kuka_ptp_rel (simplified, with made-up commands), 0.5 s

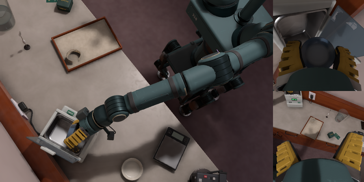R joints -2 -29 -9 127 -1 30 126, 407 -305 442, 79 16 -59, 42 -84 34, 87. L joints -2 71 3 39 140 -18 146, 904 134 174, 82 -7 -57, 50 56 66, 66. Torso joints 115. Camera 884 333 1170, -24 -22 -94, -87 49 11

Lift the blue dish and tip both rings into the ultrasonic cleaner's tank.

L: PTP_REL {A1 -0.69, A2 -0.78, A3 -3.99, A4 2.55, A5 2.27, A6 3.67, A7 13.88}
L: GRIP(55.6)
